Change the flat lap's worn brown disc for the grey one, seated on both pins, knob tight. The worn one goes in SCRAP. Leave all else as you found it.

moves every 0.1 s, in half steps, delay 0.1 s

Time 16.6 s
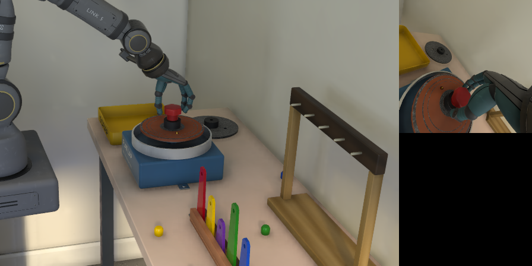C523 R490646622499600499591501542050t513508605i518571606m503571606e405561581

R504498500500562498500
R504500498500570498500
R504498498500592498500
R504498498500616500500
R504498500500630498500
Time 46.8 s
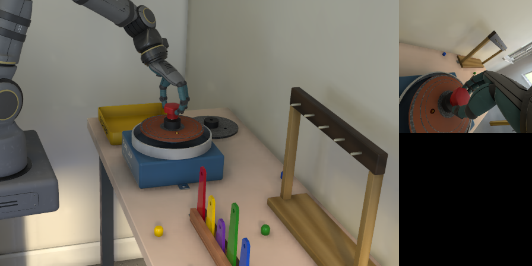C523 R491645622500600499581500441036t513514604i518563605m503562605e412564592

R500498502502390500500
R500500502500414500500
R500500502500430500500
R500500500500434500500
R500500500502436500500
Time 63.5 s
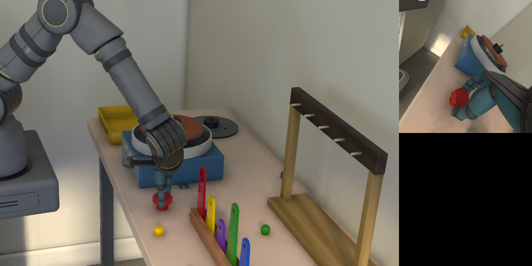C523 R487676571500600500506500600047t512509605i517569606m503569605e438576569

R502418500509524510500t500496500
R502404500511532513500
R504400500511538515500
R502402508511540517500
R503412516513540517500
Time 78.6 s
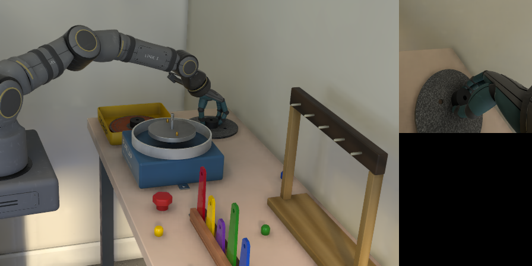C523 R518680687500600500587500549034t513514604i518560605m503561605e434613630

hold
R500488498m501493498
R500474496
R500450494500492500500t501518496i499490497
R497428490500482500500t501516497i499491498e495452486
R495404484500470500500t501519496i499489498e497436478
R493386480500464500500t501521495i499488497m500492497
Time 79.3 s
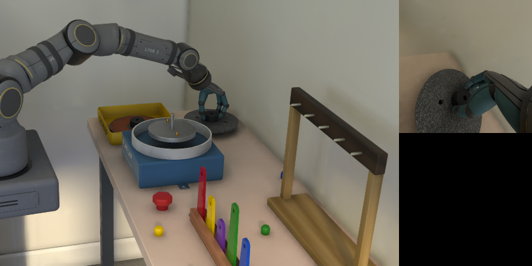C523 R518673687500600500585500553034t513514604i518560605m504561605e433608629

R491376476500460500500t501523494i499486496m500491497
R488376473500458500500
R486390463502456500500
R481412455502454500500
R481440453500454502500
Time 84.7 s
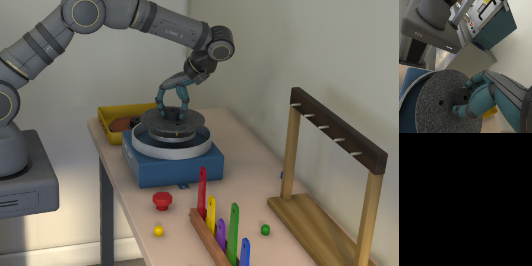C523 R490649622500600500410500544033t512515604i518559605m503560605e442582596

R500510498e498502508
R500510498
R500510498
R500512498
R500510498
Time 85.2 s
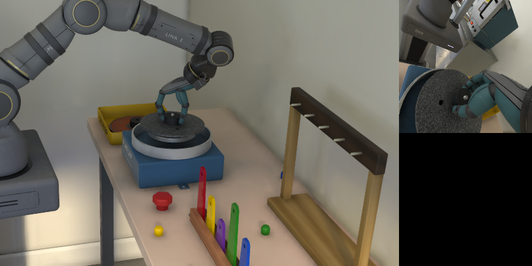C523 R490652622500600500410500544033t512515604i518560605m503560605e442583597

R500510500
R500510500
R500508500
hold
hold
R500498500
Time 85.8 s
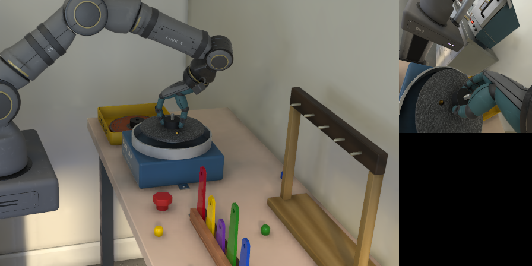C523 R490654622500600500410500544033t512515604i518559605m503560605e443584597

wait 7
Rt502522495i499488497m501491497
R500502498t501511499i500494499m500495499
R500504498t500499500i501500500m499500500
Ri500501500m500501500
Rt500499500i500502500m500502500
R502502498t500499500i499502500m501503500
R502498498t500497500i500504500m500504500
R502480498t501492500i500511500m500511500
R500458496500504500500t501489500i500514500m500512500
R499438490500516500500t501493500i500510500
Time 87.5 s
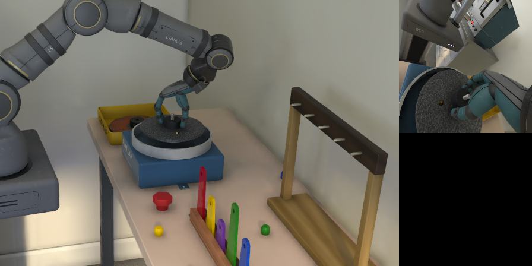C523 R490653622500600500410500544048t512508604i518568605m503569605e443584597

R499434476500530500500t500497500m501504500
R497448444500540500500
R495468412500544500500t500501500
R494484388500546500500
R493494380500546500500
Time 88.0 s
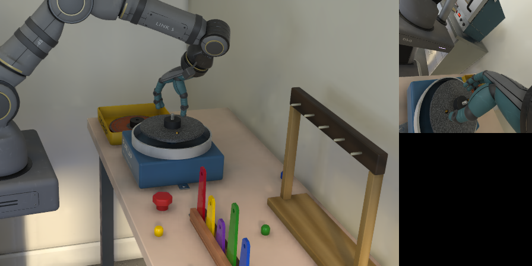C523 R490642611500600500425500566059t513503604i518575605m504575605e437576591

R493498378500546500500
R493500378500546500500
R493506386500546500500
R494516398500544500500e493494474
R495534416500544502500
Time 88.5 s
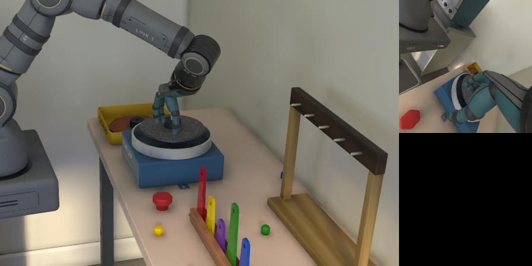C523 R488642584500600501453500588059t513504604i518575605m504575605e432570581

R498552434500546502500
R499576452498546500500
R498594470498546500500
R499602486498542500500
R500598494500538500500
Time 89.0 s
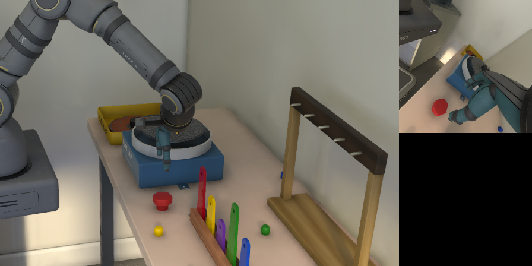C523 R487657571500600500487500599059t513504604i518575605m504575605e433571577

R500578498500530500500
R500556500500522500500
R500530500
R500514500500506498500
hold
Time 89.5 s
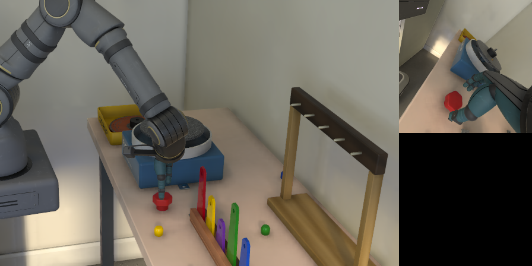C523 R487672571499600500506500600059t513504604i518575605m504575605e438575576

hold
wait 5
R502500502
hold
hold
hold
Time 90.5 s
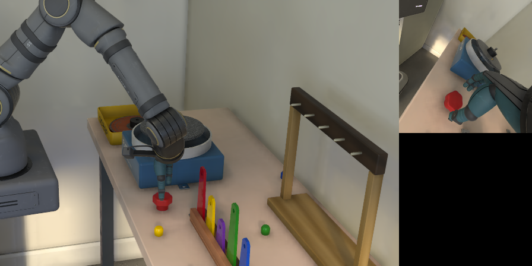C523 R487672571500600500507500600059t513504604i518575605m504575605e438575576

R498516500t500503500i500497500m500497500
R496532502t500505500i500495500m500495500
R498536502t500505500i500495500e520516505
R500528500t500505500i500495500m500495500
R500516500t500505500i500495500m500495500
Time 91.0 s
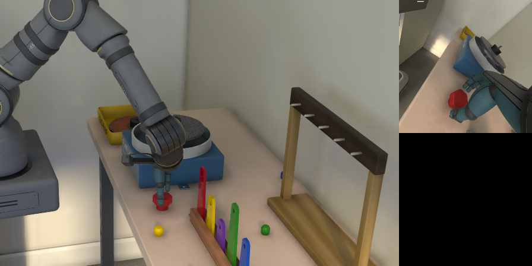C523 R487677571500600501507499600050t513508604i518570605m504571605e440576576

Ri500495500m500495500
R500502500t500504500i500495500m500495500
Rt500504500i500495500m500495500
Rt500504500i500495500m500495500
Rt500499500i500499500m499500500
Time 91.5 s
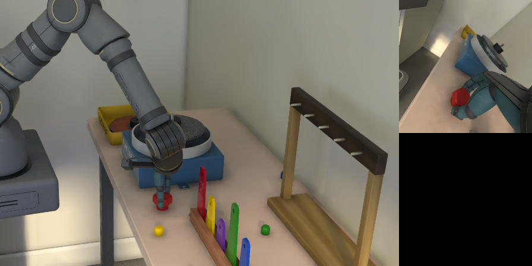C523 R487678571500600500507500600039t513512605i518564605m504564605e441578576

Rt500507499i500496499m500499499
Rt501514498i500493499m500497499
Rt501519497i500489498m500494499
Rm500494499
Rt501518496i499487497m500492498
hold
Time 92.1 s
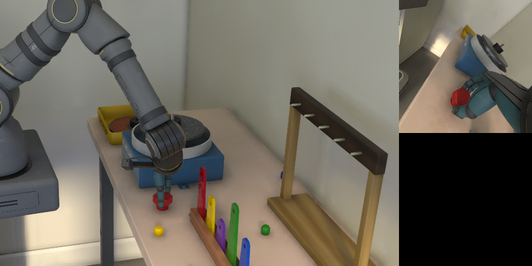C523 R487678571500600500507500600036t513514604i518563605m503563605e441578576

hold
R500486500500498500500
R500470500500494500500
R500450500500484500500
R500438500500474500500
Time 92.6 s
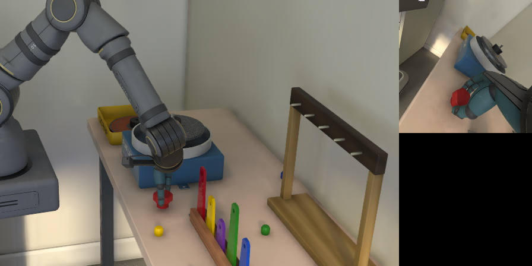C523 R487676571500600500506500600036t513514604i518562605m503563605e440577576

R502424500500466500500
R502414500500460502500
R500406500500458502500
R500406502500456500500
R500412508500456500500
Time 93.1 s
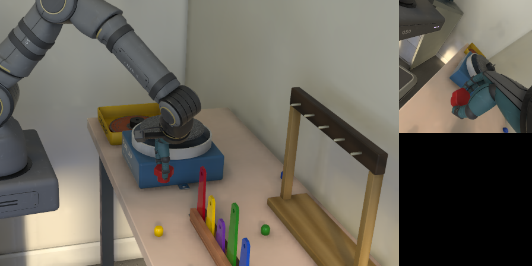C523 R487659571500600500480500598036t513514604i518562605m503563605e435573577

R501420514500456500500
R503432524500458502500
R504444534500458500500
R504458542500458500500
R505470546500456500500
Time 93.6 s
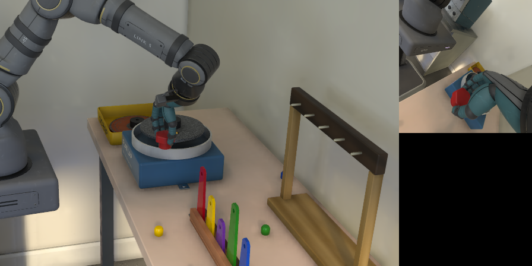C523 R487642575500600500448500585036t513514604i518562605m503563605e433571578

R505482550500456500500
R505490556500456500500
R504496564500458500500e514514531
R504498568500458502500
R506498572500456500500
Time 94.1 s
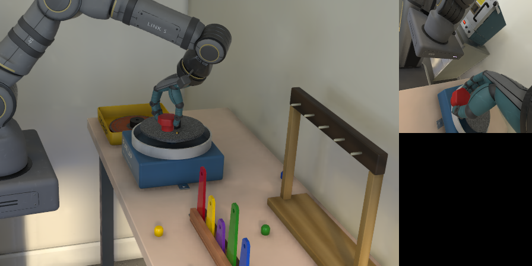C523 R488637587500600500422500563036t513514604i518562605m503563605e435573583

R506498570500456500500
R506500572502456500500
R504500572500458500500
R506500574500458500500
R506500576500458500500
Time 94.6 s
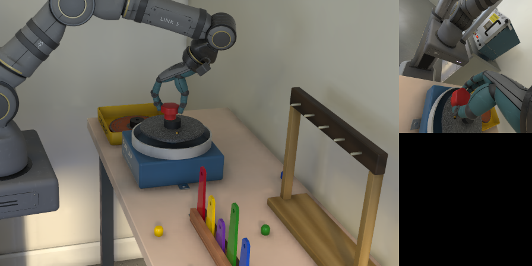C523 R489637604500600500405500533036t513514604i518562605m503563605e439577590

R506504576502456500500
R504508572502458500500
R503512556500460500500
R502516538500464500500e517526517
R503516518500472500500e512518505
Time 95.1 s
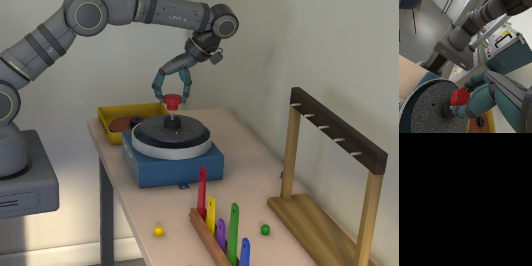C523 R490638620500600500400500500036t513514604i518562605m503563605e443585598

R502512508502480500500t502519497e508510500
R500508502500488500500e504504500
R500502500
R500500498
hold
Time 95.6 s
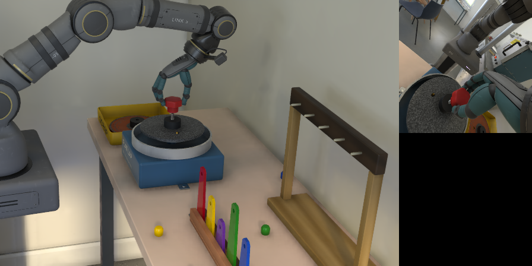C523 R491641623500600500401500484036t513514605i518562605m503562605e445587599

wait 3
R500500498
R500502494
R500504494
R500506494
R502508498
R502510498
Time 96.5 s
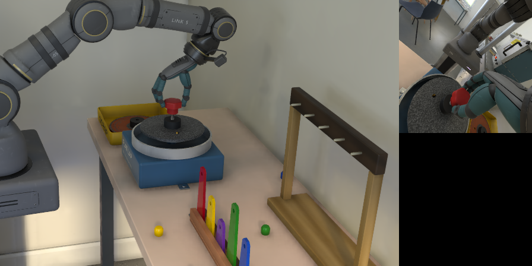C523 R491642622500600500401500484036t513514605i518562605m503562605e445587599

R500510500
R500510498
R500510498
R500510498
R500508500
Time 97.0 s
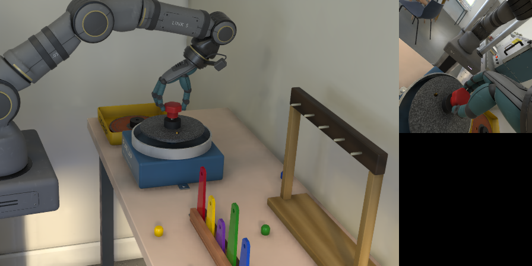C523 R491644622500600500401500484036t513514605i518562605m503562605e445587599

R500498498
hold
hold
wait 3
R502500500
R502500502500504500500
